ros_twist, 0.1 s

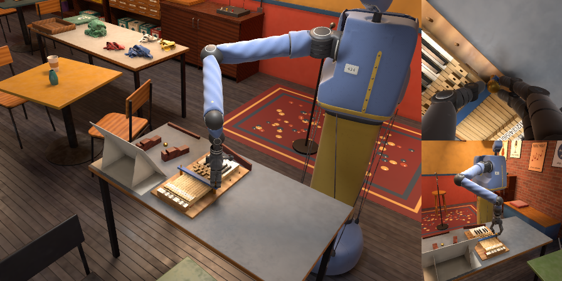R 682 -526 96, 0 0 -100, 88 47 0, 26, tips 0 -25 177, 15 24 179, -15 23 178. Base. Camera 1999 87 1293, -75 -37 -55, -45 89 2

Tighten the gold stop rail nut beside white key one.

twist: {linear: {x: 0.010, y: -0.005, z: 0.003}, angular: {x: 0.01, y: 0.01, z: 1.77}}
gripper: {position: 0.027}
thumb: {thumb_x: 0.000, thumb_y: 0.000, thumb_z: 0.000}
index: {index_x: 0.000, index_y: 0.000, index_z: 0.000}
middle: {middle_x: 0.000, middle_y: 0.000, middle_z: 0.000}
cmd_vel: {linear: {x: 0.000, y: 0.000}, angular: {z: 0.00}}
